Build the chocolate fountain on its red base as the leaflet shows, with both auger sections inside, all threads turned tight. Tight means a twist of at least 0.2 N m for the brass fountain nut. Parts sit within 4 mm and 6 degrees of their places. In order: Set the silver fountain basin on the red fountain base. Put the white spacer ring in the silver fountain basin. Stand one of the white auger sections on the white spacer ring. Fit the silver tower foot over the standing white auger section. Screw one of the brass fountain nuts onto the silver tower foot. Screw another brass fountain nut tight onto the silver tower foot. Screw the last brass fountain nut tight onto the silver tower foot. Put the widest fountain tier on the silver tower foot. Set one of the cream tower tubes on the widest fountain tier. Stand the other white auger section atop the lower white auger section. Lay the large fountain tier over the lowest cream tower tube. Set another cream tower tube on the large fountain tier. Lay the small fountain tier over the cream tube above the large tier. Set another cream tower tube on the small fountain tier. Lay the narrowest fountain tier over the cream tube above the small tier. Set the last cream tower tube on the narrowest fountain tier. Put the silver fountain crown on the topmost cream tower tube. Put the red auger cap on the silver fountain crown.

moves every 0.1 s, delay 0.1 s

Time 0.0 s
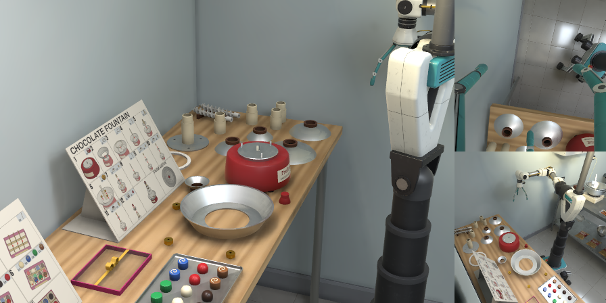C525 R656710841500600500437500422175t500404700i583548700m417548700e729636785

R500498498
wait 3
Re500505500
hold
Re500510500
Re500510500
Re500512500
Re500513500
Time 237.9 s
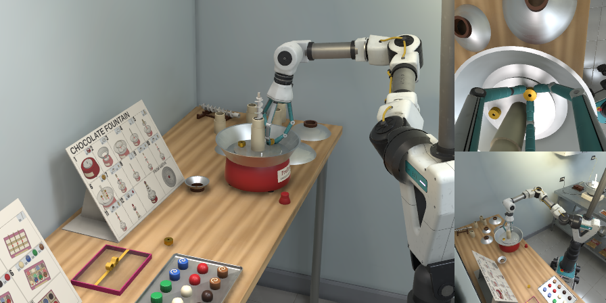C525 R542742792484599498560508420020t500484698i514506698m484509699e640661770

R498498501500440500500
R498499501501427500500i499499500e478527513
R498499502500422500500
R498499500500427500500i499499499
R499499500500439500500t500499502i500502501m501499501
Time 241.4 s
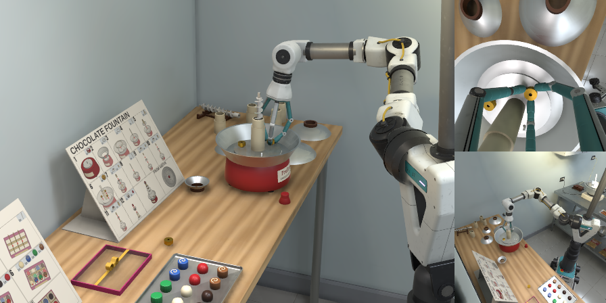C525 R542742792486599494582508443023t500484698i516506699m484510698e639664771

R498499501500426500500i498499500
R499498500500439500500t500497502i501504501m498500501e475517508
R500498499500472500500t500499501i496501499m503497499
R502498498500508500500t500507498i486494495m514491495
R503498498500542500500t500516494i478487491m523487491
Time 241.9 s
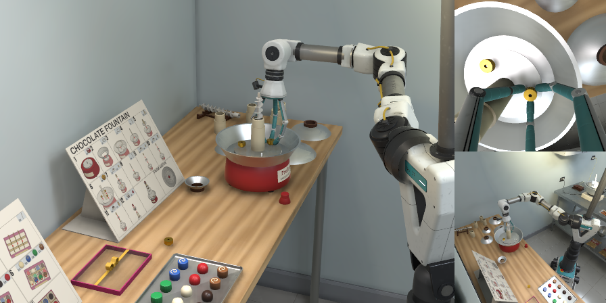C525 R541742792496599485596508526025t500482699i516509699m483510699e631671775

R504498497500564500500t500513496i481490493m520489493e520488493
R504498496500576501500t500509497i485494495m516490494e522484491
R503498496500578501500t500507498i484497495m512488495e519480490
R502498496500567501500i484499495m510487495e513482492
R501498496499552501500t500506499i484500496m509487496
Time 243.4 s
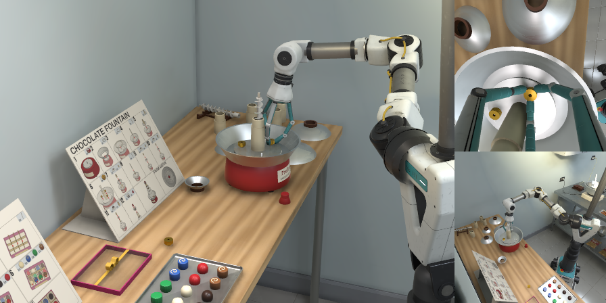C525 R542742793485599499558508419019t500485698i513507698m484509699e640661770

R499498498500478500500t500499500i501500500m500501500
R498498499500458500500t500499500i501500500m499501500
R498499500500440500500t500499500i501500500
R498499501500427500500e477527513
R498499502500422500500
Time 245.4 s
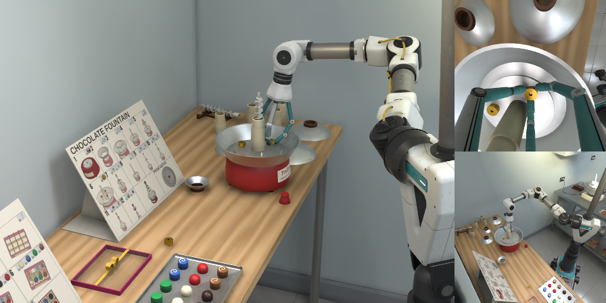C525 R542742792485599496570508429023t500485698i517508699m484510699e640663771

R499499502500421500500i499500500m499500500
R498499501500426500500
R498499500500439500500t500499501i501503501m501498500
R500498499500472500500t500501500i496499499m505497498
R502498498500508500500t500509497i486493495m515491495e501502500
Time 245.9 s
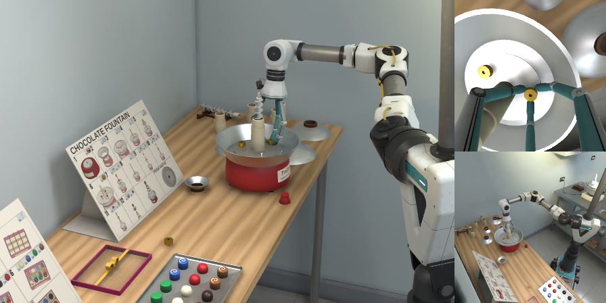C525 R541742792495599485598508517024t500484698i517508699m483510699e631671775

R504498498501542500500t500517494i477487491m523487491
R504498498500564501500t500513495i482490493m520489492
R504498497500575501500t500508498i487496496m514491495e523483491
R503498496500578501500t500506499i488498497m511491496e520480490
R502498496500567501500t500505499m510491496e513483492
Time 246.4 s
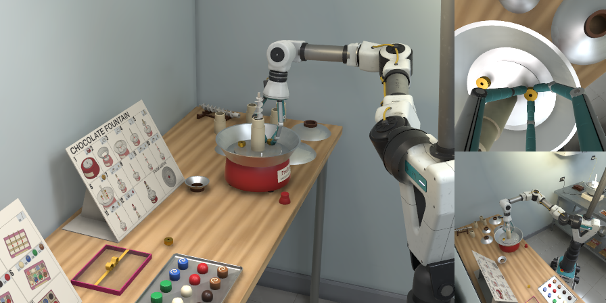C525 R542742792488599491593508464018t500486698i515506698m486510698e638666772

R501498496499552501500i488499497m509492497
R501498497499532501500t500504498i490500497m507493497
Ri489500497
R500498498500507500500m508493497
Rt500507498i487498496m511492496
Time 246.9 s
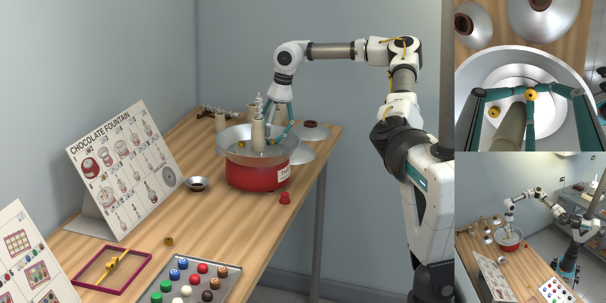C525 R542742792484599498560508421019t500485698i515507698m485509699e641662770

R500498498500501500500t500509498i484496495m513490495
hold
R500498498500497500500t500506498i488497496m510492496
R499498498500481498500t500502499i496499499m503497499
R499498499501463497500t500499500i501500500m500501500
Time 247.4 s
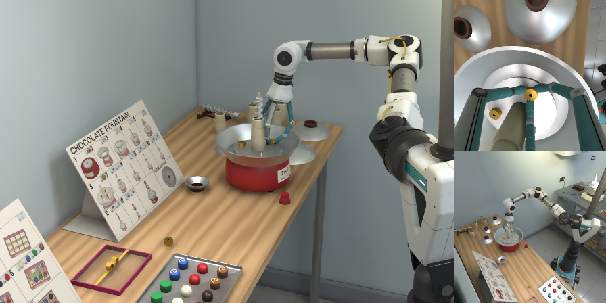C525 R542742792484599499558508419019t500486698i514507698m485509699e640661770

R498499499501445497500t500499500i501501500m499501500
R498499500501433498500t500498500i502501500m499502500
R499499500502429497500m498501500e477523511
R499499500503433497500t500500502i501502501m501499501
R499499499503451498500t500501500i496499499m504498499
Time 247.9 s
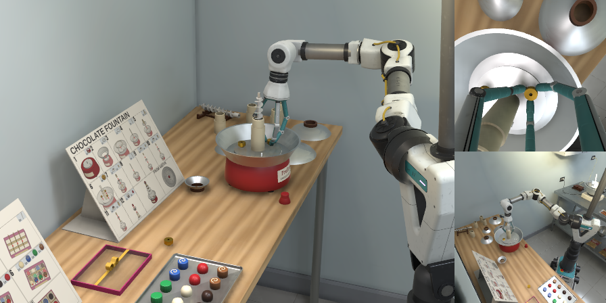C525 R542742792491599492596506472025t500483698i517509699m483510699e635666773

R500498498502471499500t500510497i485493495m515492495
Rt500518493i475486490m525486490
R502498499501496500500t500513496i482490494m519490493
R502498499500504500500
R502498499500510500500m519492493
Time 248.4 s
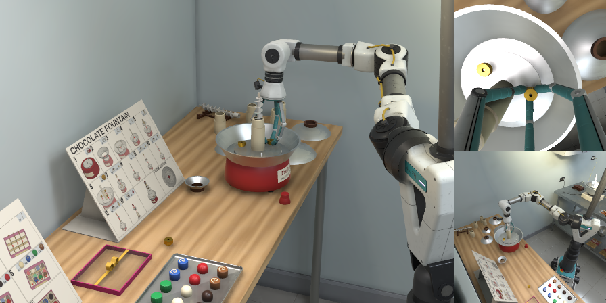C525 R542742792497600492599505515018t500486698i514508698m485507699e632669774

R503498499500514500500
R502498499500516500500t500512496
R502498499500517500500
R502498499500518500500i483492494m517491494
R502498499500518500500
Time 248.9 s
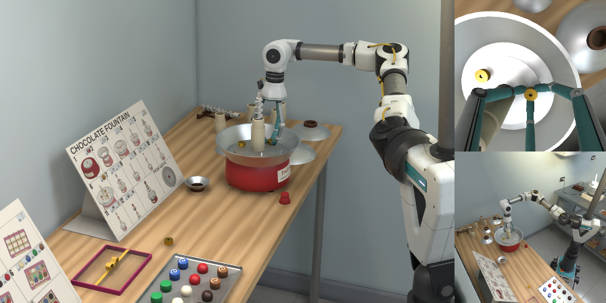C525 R542742792495600493600504499018t500485698i514506698m486509699e632668774

R502498499500518500500t500511497i482495494m516489494
R502498499500518500500
R502498498500518500500
R502498498500517500500t500510497i483496495m515489494
R502498498500517501500i484497495m514490494
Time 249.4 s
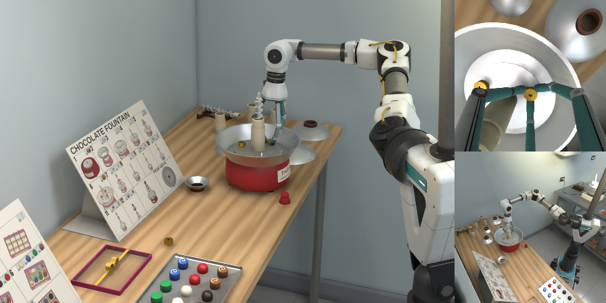C525 R542742792494600494597504475018t500485698i514506698m486508699e634666773

R502498498500517501500t500509497e501501500
R502498498500518500500i485497495m513490495
R502498498500518500500m513491495
R501498498500517500500t500511496i483496494m515490493
R501498498500512500500t500512496i480495493m518488493
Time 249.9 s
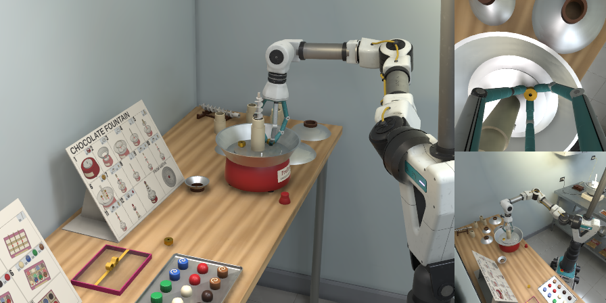C525 R542742792493600496588504453019t500485698i514507698m486508699e635665772

Rt500514495i478494492m520487491
Rt500515495i477493492m521486491
hold
hold
Rt500511497i483495494m515490494
